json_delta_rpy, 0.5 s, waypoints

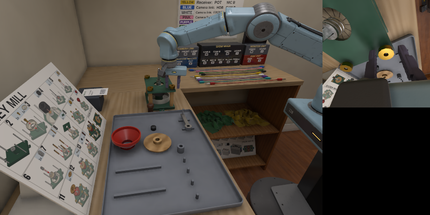R 747 -58 120, 0 0 -100, -100 4 0, 39. Camera 710 713 451, 8 -86 -50, -100 -9 0

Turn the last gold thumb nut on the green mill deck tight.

{"arm": {"position": {"x": -9.7, "y": 16.2, "z": -0.4}, "rotation": {"roll": 0.4, "pitch": 0.3, "yaw": 63.8}}}
